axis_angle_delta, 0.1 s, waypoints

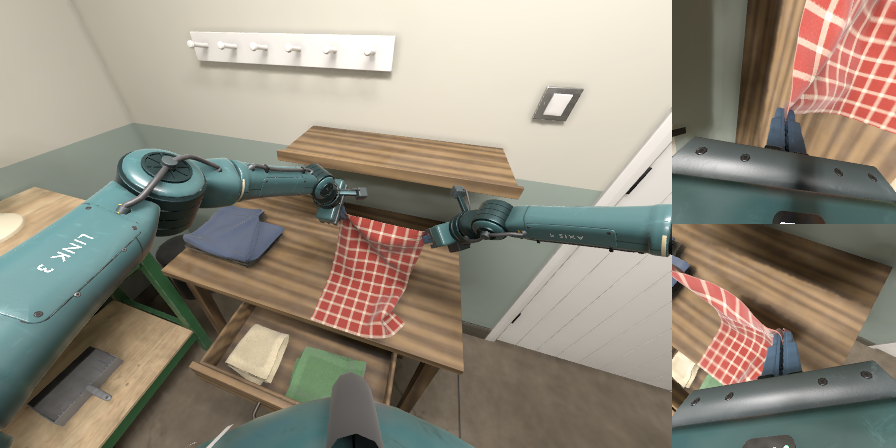R 611 -220 979, 57 26 -78, 41 -91 0, 2. L 693 16 987, 50 -26 -82, -80 23 -56, 2. Base. Head 3 40. Camera 114 4 1439, 76 4 -64, 5 -100 0

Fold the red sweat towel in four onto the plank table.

right position: 0.5 -0.1 -0.5; rotation: 0.11 -0.33 0.94 0.9; gripper: 0.0
left position: 0.5 -0.2 -0.6; rotation: 0.73 -0.12 0.68 0.1; gripper: 0.0
base: 0.0 0.0 0.0
